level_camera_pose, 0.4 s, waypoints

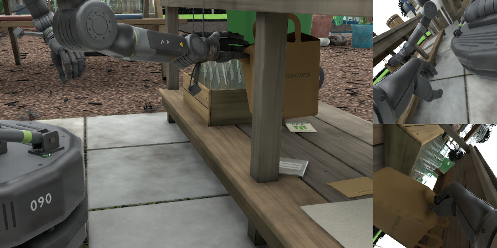R 163 142 1194, 97 4 26, -26 0 97, 0, tips 21 42 124, 16 53 126, 5 41 122, -12 47 122, -28 49 109. L -363 220 1256, 21 94 -26, -58 34 74, 44, tips 15 -17 124, 21 -76 125, 4 -76 125, -12 -77 122, -28 -78 109. Camera 550, 0 28 96, 100 1 0
R541535549597504526474500597000t500500500i500500500m500500500r500500500l500500500 L409555564521594474442534574044t500500500i500500500m500500500r500500500l500500500

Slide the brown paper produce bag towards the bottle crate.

R562535557596505527473500596000t496520491i503483494r500501500l500501500 L409555564521594474441534574044t500501500
